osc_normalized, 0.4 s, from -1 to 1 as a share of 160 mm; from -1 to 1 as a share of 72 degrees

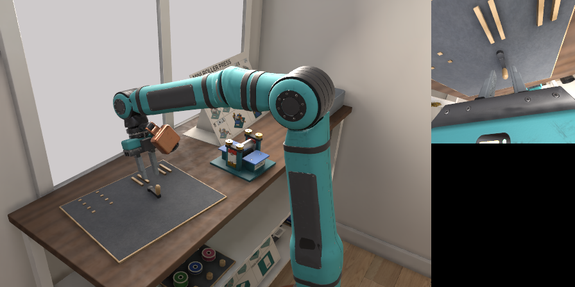R 617 -78 75, -34 17 -92, -46 -89 0, 31. Camera 32 795 740, 34 -81 -47, -92 -39 2

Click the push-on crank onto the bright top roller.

[0.012, 0.004, -0.186, 0.068, 0.123, 0.000, 0.44]
